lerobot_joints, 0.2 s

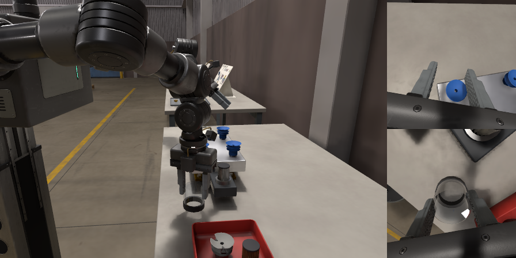R joints 97 17 -118 91 -64 6 -90, 545 -157 67, 0 1 -100, 96 -29 0, 53. L joints 72 39 -58 114 -83 -46 -44, 636 222 226, 74 -13 -66, -18 -98 0, 46. Torso joints 754. Camera 603 -762 421, -9 95 -29, 100 9 -1
{"right_j1.pos": 97.0, "right_j2.pos": 17.2, "right_j3.pos": -117.8, "right_j4.pos": 91.3, "right_j5.pos": -63.8, "right_j6.pos": 6.2, "right_j7.pos": -89.5, "right_grip.pos": 48, "left_j1.pos": 71.5, "left_j2.pos": 39.1, "left_j3.pos": -57.6, "left_j4.pos": 113.7, "left_j5.pos": -83.0, "left_j6.pos": -46.0, "left_j7.pos": -43.5, "left_grip.pos": 41, "t1.pos": 754.2}

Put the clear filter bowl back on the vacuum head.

{"right_j1.pos": 101.8, "right_j2.pos": 18.0, "right_j3.pos": -115.7, "right_j4.pos": 93.6, "right_j5.pos": -67.0, "right_j6.pos": 10.1, "right_j7.pos": -88.9, "right_grip.pos": 39, "left_j1.pos": 71.5, "left_j2.pos": 39.1, "left_j3.pos": -57.7, "left_j4.pos": 113.7, "left_j5.pos": -83.0, "left_j6.pos": -46.0, "left_j7.pos": -43.5, "left_grip.pos": 41, "t1.pos": 754.3}
